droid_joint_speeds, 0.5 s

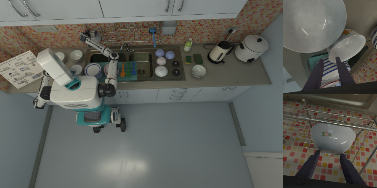R joints 89 7 -71 70 33 -78 59, 731 -22 337, 84 -1 -54, 1 100 -1, 61. L joints -7 44 9 125 78 -78 -60, 403 224 89, 35 -61 -71, 94 23 26, 36. Torso joints 363. Base. Camera -401 -489 1350, 39 0 -92, -4 -100 -2

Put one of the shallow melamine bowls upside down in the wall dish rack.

[-0.02, 0.00, -0.01, 0.01, -0.02, 0.01, 0.01, 0.39, 0.00, -0.08, -0.10, -0.12, -0.04, 0.10, -0.13, 1.00, 0.000, 0.000, 0.000, 0.000]
